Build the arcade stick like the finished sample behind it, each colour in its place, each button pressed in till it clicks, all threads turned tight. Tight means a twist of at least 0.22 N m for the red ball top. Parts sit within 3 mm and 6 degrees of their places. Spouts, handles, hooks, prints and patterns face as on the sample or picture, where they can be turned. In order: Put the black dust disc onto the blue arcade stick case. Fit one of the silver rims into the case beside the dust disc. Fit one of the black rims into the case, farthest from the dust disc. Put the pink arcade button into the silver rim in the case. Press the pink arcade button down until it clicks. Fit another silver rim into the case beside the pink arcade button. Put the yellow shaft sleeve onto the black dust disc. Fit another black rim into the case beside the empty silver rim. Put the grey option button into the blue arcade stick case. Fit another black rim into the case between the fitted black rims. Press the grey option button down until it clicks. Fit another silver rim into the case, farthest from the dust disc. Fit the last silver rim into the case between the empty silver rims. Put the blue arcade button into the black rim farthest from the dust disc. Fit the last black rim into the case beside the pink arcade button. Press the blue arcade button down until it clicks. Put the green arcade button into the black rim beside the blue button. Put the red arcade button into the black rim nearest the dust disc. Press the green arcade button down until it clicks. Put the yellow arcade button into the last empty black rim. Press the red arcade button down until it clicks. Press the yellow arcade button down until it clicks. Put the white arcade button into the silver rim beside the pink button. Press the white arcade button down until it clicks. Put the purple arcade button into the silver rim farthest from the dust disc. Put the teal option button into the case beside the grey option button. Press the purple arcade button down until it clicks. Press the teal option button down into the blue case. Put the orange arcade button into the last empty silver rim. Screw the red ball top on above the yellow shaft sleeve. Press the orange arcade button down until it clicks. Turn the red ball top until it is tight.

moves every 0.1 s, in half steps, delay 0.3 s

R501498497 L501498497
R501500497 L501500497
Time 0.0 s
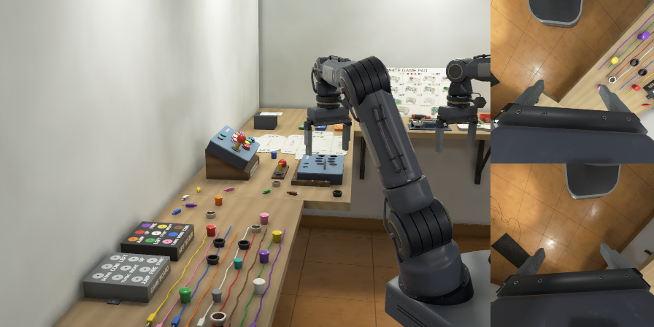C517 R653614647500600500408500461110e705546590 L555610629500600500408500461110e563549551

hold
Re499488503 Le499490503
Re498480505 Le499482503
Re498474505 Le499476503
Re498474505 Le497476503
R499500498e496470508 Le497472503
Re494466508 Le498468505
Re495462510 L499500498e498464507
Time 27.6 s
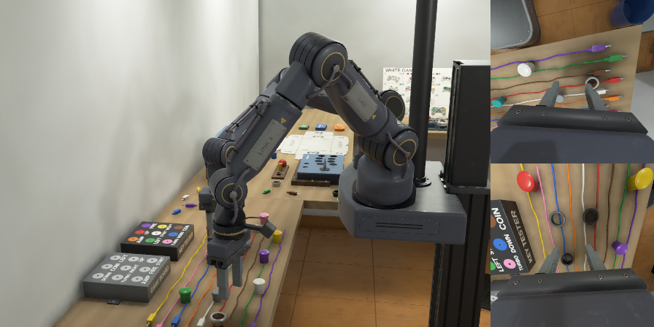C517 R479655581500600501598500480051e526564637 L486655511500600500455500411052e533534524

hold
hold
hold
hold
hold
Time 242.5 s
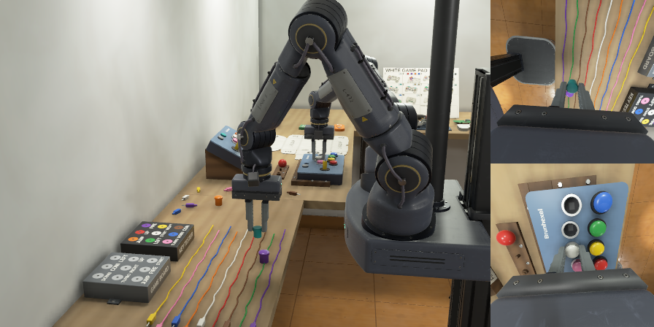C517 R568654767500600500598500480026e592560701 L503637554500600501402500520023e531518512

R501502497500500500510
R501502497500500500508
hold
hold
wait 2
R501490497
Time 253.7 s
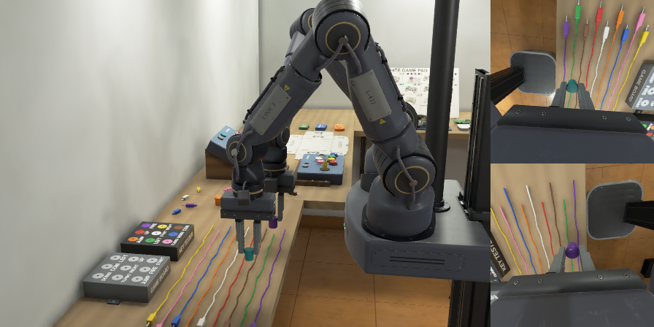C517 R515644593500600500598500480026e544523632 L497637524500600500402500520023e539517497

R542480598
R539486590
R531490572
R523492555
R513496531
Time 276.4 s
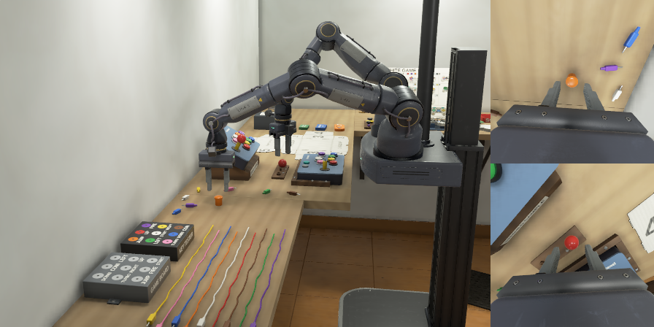C517 R534653782500600500573500569050e582539813 L474655680500600500402500520046e542561661

R501540497 L504532501
R502540499 L504524499
R502536499 L502514499500500500460
R502522499 L502504499500500500460
R502510499 L503500501500500500460
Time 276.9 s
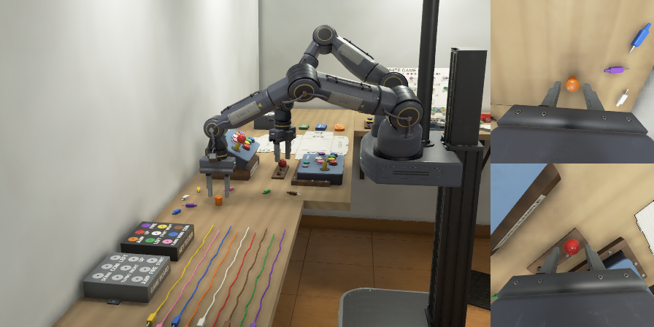C517 R534660781500600500573500568050e579543812 L474661681500600500402500520046e541564662

L503498501500500500460
R503500501 L503496501500500500471
hold
R503500501500500500460
R502500499500500500460
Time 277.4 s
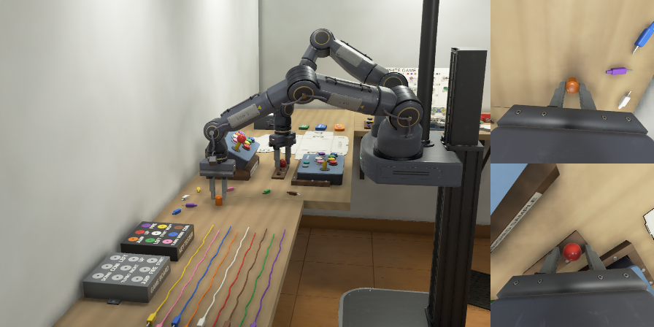C517 R534664781500600500573500568050e576546812 L474662681500600500402500520027e540566662

R502498499500500500460
R502498499
hold
R503500501500500500460
hold
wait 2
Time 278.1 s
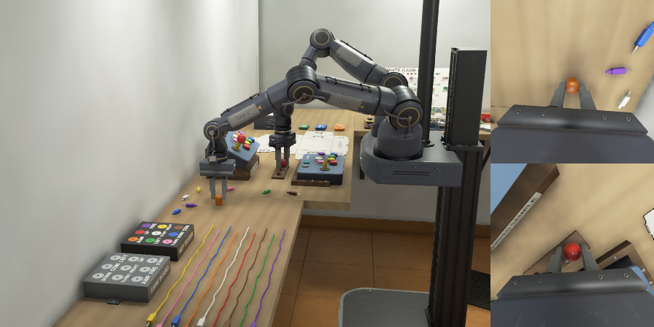C517 R534664781500600500573500568034e576546812 L474662681500600500402500520027e540566662

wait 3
R502486499 L502486499
R505470502 L503470501
R517452511501506502500 L510450509
R531446523500516500500 L522444520
R549450538500526500500 L541452539
R564458550500532500500 L560466558
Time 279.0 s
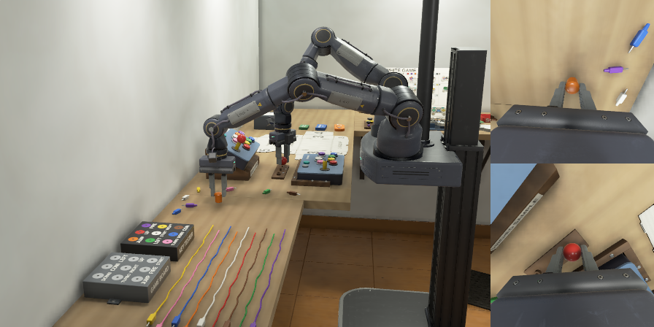C517 R534660782500600500573500568033e577544812 L474658681500600500402500520027e541564662

R573464557500536500500 L574476574
R573466559500538500500 L579478576
R573470559500538500500 L582480579
R575472559499538498500 L582480579
R575476559499538498500 L580484578e519466530
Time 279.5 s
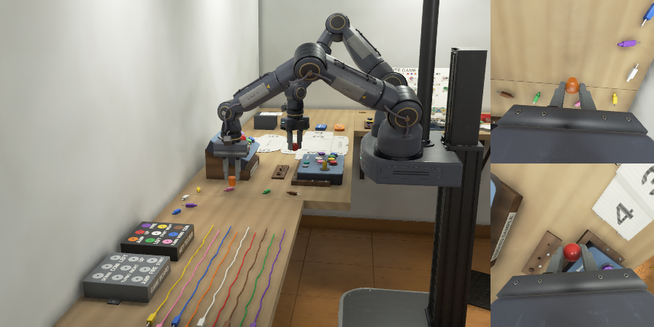C517 R549649793500600500588500547033e592531816 L487649694500600500402500520027e546550664

R576478561500540500500 L581484580e519468531
R575480559500538500500 L582486579e519470538
R575482557502538499500 L583486581e519472544
R573486557502536499500 L583488581e518476547
R567490553500534500500 L582490579e519480549
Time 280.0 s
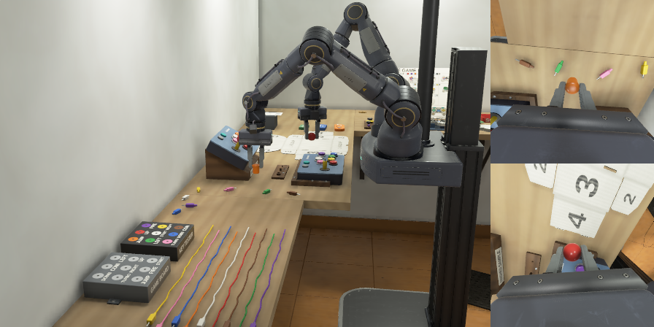C517 R568643809499600500599501514033e611521819 L508644715500600500402500520027e552538671

R555492542499528498500 L582492579e519484550
R540494529499520498500 L582494579
R523496517500512500500 L583494581
R513498508 L582496579
R505498502502502499500 L580496578
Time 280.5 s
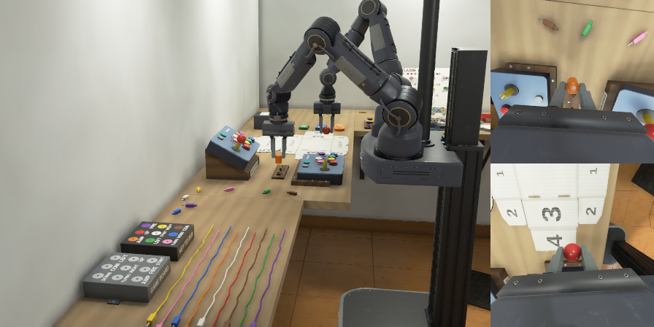C517 R584640822500600500599500485033e626516818 L529642736500600500402500520027e558532684

L582500578
L582500579
L580502578
L579502576
L575502569
